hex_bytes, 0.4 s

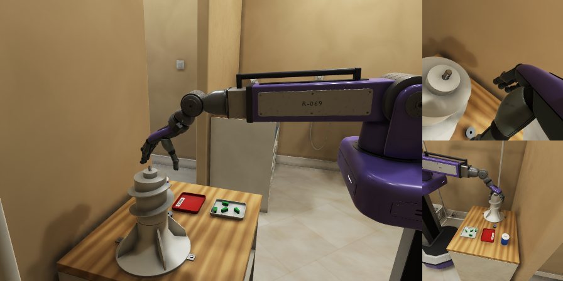R -159 326 771, -2 100 2, -96 -3 30, 93, tips 15 -10 122, 21 103 119, 4 105 123, -13 106 119, -28 101 98. Camera 584, 1 30 95, 100 -2 0

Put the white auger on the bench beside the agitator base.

B6175B5E2839821808000800800800800800800800800800800800800800800800
